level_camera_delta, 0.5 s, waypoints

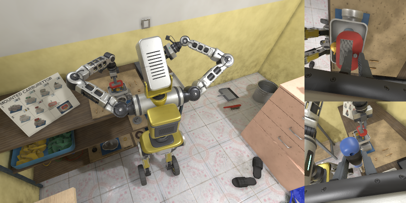R 30 654 919, -81 56 -18, -20 1 98, 32. L -297 838 919, 0 100 0, -28 0 96, 16. Base. Camera 1057, -1 76 65, 100 1 0

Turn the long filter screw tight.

R500500500500500500490 L500500500500452500500 B500500500
